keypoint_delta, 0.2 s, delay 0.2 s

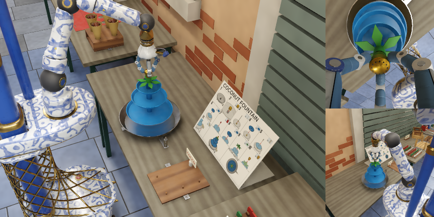R -71 985 1387, 1 100 0, -79 0 -62, 34, tips 0 -25 146, 22 11 147, -22 14 147. Base. Camera 2046, 0 66 75, 100 0 0

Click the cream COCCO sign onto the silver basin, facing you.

R503466493502499506498499495t500498500i502503500m498501500 B500500500
